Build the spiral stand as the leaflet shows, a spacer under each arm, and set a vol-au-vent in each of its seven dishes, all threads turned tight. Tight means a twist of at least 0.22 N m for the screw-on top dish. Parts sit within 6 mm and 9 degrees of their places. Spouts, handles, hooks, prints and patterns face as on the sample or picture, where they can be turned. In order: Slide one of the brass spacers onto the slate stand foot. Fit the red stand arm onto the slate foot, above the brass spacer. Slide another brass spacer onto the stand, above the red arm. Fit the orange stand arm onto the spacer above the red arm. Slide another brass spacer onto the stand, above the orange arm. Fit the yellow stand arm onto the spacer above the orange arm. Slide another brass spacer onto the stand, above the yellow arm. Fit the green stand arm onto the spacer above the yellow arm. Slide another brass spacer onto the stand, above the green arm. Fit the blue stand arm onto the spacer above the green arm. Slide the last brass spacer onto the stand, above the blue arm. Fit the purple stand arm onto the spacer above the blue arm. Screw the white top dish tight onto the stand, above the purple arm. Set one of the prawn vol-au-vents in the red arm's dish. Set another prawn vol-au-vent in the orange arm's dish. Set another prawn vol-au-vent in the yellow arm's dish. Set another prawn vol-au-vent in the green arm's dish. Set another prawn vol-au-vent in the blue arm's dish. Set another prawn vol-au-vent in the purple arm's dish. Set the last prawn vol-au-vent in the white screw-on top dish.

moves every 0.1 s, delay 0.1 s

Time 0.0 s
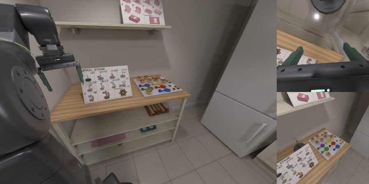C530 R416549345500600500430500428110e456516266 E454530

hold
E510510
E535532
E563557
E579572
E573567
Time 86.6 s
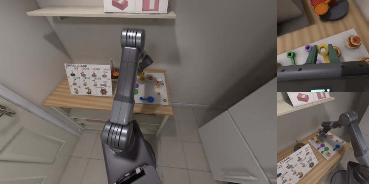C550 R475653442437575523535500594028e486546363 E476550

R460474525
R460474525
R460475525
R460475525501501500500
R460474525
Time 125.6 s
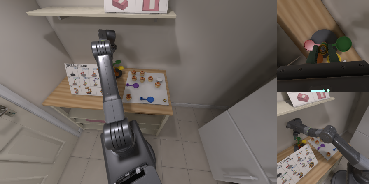C550 R422632478472594520559500581027e447564374 E476550

R500510499
R500510499
R500514499
R500521499
R500523499
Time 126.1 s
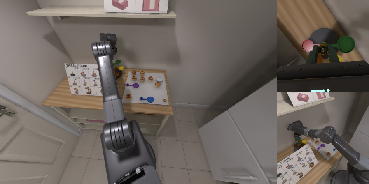C550 R422640478472594520559500581027e447566375 E476550

R500521499
R500516498
R500510498
R500504499500500500516
hold
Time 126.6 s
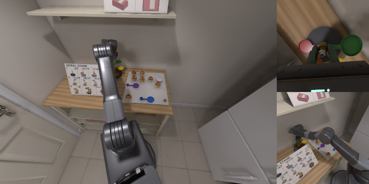C550 R422650478472594520559500581027e447569376 E476550

hold
hold
hold
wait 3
R509494492500498500500
R519489484500495500500
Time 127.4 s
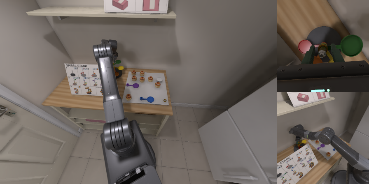C550 R423650478472594520559500581043e448567376 E476550

R529486473500488500500
R534490464500481500500
R533497461500474500500
R529504462500470499500
R526507463499468499500
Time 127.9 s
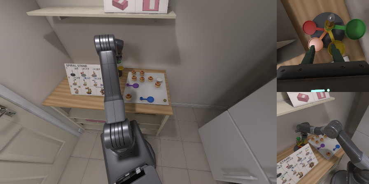C550 R439646461467594510529500596043e458552369 E476550

R525508463499468500500
R526508464500468500500
R526507464500468500500
R526507463499468500500
R526507463499468500500
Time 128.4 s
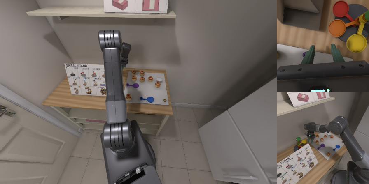C550 R453650442467594490468500595043e465548366 E476550

R526508464500468500500
R526508464500468499500
R526507464500468499500
R527507464500468500500
R527508464500468500500
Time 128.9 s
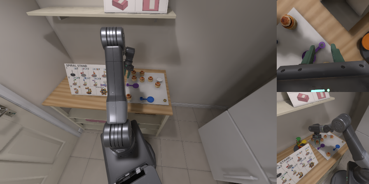C550 R468655422479594473420500559043e468544363 E476550

R527508465500468499500
R526507465500468499500
R526507465500468500500
R527507465500469500500
R527507465500469499500
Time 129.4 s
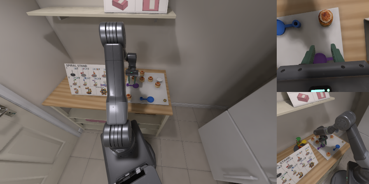C550 R483660403499594466400499502043e470538358 E476550

R527507465500468499500
R527510466500468499500
R527516466500471499500
R526522468500474500500
R519521476500482500500
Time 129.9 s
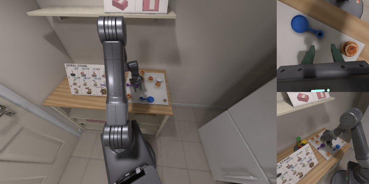C550 R498667385518594471415500447043e472535354 E476550

R512517484500490500500
R505509492
R501502497500499499500
hold
hold
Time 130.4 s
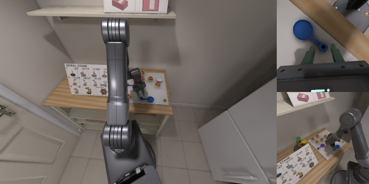C550 R503673379522594474424500435043e473536355 E476550

R499509499
R499517499
R500517500
R500512500
R500507498
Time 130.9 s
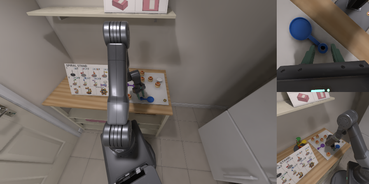C550 R503679379522594473424500435043e474541360 E476550

R499504498
hold
R500500499
R500499499500500500460
R500499499500500500460
R500499499500500500460
hold
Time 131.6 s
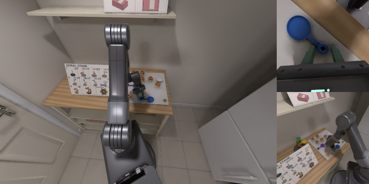C550 R503681379522594473424500435043e474542361 E476550

hold
R499499499501500500472
hold
hold
hold
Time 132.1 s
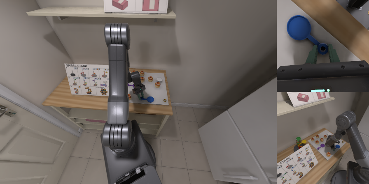C550 R503681379522594474424500435028e474542361 E476550

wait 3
R500487499500499500500
R498475502500496500500
R491470511500491500500
R484470522500485500500
R476473534500479500500
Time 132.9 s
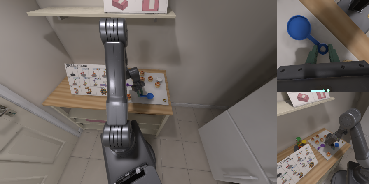C550 R499669385525594477433500425028e470535354 E476550

R470476543500475500500
R467477547500473500500
R467477548500472500500
R468477548501472500500
R468477547501472500500
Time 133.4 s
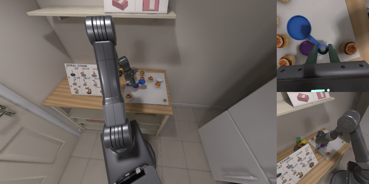C550 R482657411533594492479500402028e459534352 E476550

R467477547501472500500
R467477547500472500500
R466477548500472500500
R466477548501472500500
R466477547501472500500
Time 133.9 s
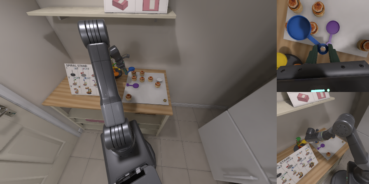C550 R463644438533594511532499405028e451538355 E476550

R467477547501472500500
R467476548501472500500
R466476548500472500500
R465477547500472501500
R464478545501472501500
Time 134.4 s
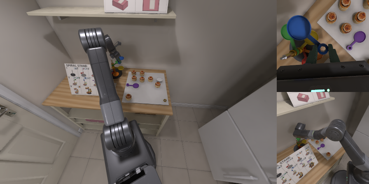C550 R444631465522594525576499435028e445549362 E476550

R461483537501475500500
R458490528501480500500
R463496516501487500500
R473499505501493500500
R486500500
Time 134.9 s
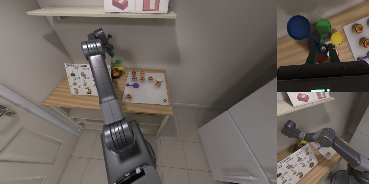C550 R425627478513594532593500463028e437562369 E476550

hold
hold
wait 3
R501499499
R502499499
hold
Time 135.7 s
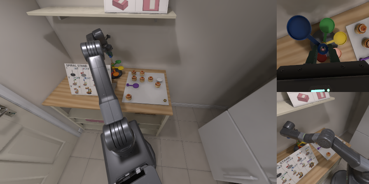C550 R424627478513594532593500464028e436562369 E476550

hold
hold
R500506499500499500500
R500513499
R500514499
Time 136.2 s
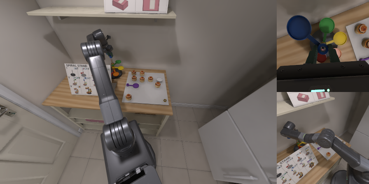C550 R424630478513594532593500464028e436563370 E476550

R500510499
R500509498
R500510499
R500514499
R501518499
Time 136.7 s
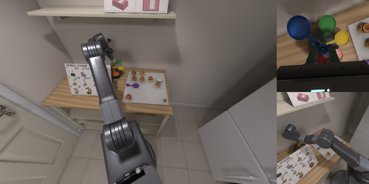C550 R424637478512594532593500464028e436565371 E476550

R500518499
R500515499
R501511499
R501506499500500500515
R501502499
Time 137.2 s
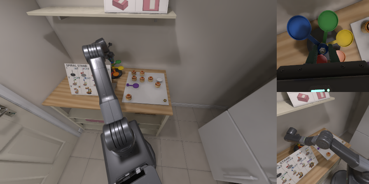C550 R424645478512594532593500464028e436567372 E476550

hold
hold
hold
hold
R497488492500501500500
R495476486500502500500
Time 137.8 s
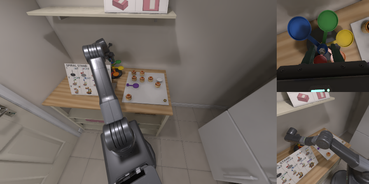C550 R424645478513594532593500464043e436565371 E476550

R494465482501505500500
R496463480501508500500
R503470480501513499500
R514481480502519499500
R531495475503524498500
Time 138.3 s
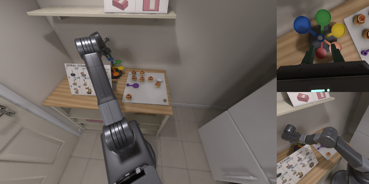C550 R423628468519593531586500449043e436553362 E476550

R545505468503528497500
R551511464502530497500
R552514464502530497500
R553515464502529496500
R553515463501529496500
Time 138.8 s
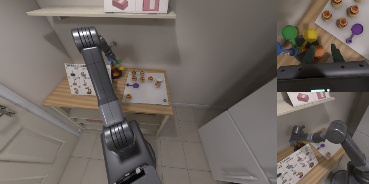C550 R448633451538590521547500412043e444542356 E476550

R553516462501530496500
R553516463500530496500
R552515463500530496500
R552515463500530496500
R551515463499529496500
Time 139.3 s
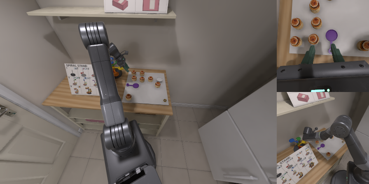C550 R477642430549587496492500400043e455540357 E476550

R551515463498529496500
R550515463498529496500
R550515464498529496500
R549514464498529497500
R549514464497529497500
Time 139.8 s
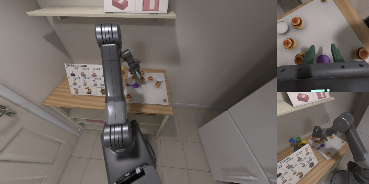C550 R505651411545583467440500420043e470542362 E476550

R549514464497529497500
R548515465497528497500
R547514465496528498500
R547514466496528498500
R547514466497527499500
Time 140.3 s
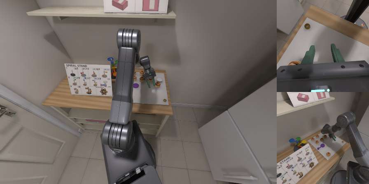C550 R532659391522578442407500464043e493550366 E476550

R546515466497526499500
R542520468497524499500
R537525472497520500500
R526524480498512500500
R516519487499506499500
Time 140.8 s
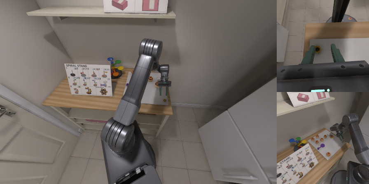C550 R555671375494574433400499508043e516562365 E476550

R506509494
R501502498
R499499499500500500500
hold
hold
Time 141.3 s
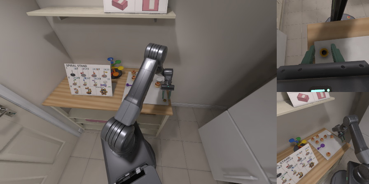C550 R558674373493574433401500511043e518564366 E476550

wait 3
R499500499
hold
R499499499
hold
hold
R499508500
R498516501
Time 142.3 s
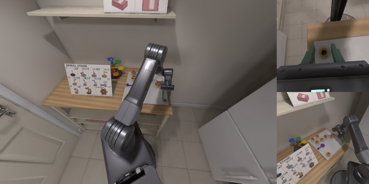C550 R558675373493574433401500511043e518565366 E476550

R498517500
R499512499
R500507499
R500504499
hold
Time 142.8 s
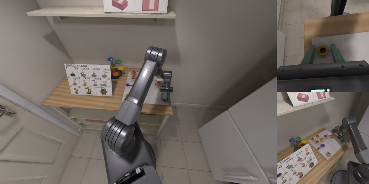C550 R557682373493574433401500511043e519570368 E476550

hold
R499499499501500500460
R499499499501500500460
R500499499500500500460
R500499499500500500472
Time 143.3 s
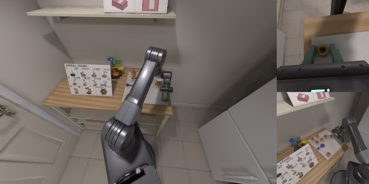C550 R557682373493574434401500511027e519570368 E476550

hold
hold
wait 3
R498487500500501500500
R495474502500503500500
R485469509500507500500
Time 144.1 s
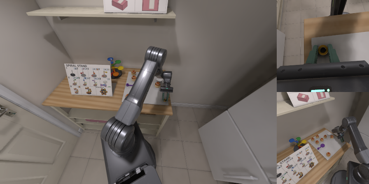C550 R557679374492574434401500512027e518566367 E476550

R473472518500511500500
R461476529500515500500
R451480535500519500500
R447481538500521501500
R447481538500522501500
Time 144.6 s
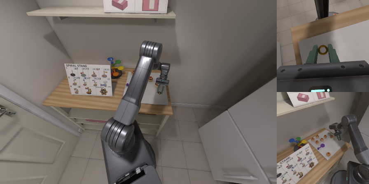C550 R538665388475574438407501538027e508561368 E476550

R447481538500522501500
R447481539500521501500
R447480539501521500500
R447480539501522500500
R447480538500522501500
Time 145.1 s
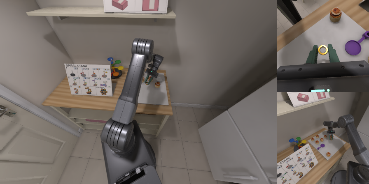C550 R509655410453575453430501571027e498558370 E476550

R448481539500521501500
R448481540501521500500
R448480539501522500500
R448480539501522500500
R448481539501522501500
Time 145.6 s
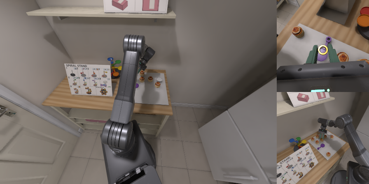C550 R480645432438575475463501593027e487554370 E476550

R448481539501521501500
R448480539500521500500
R448481539500522500500
R449481539501522500500
R450480539501521500500
